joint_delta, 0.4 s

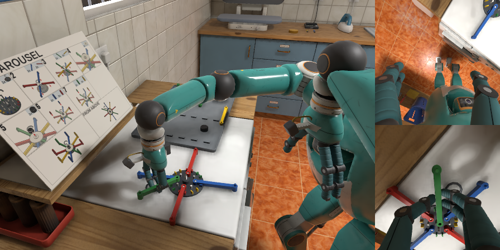R joints 117 30 -71 45 -90 95 -67, 654 -59 42, -1 0 -100, 30 -95 0, 7, tips 0 -11 145, 12 13 146, -12 13 146. L joints 118 64 -42 124 -58 113 6, 346 136 206, 0 0 -100, 0 -100 0, 126, tips 0 75 145, 12 -74 147, -12 -74 147. Torso joints 381. Base. Camera 707 483 589, -21 -82 -54, -97 26 -1

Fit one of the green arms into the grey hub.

R502490490495489499509493t500512494i500490496m500490496 L499501500500500500499500 B500500500
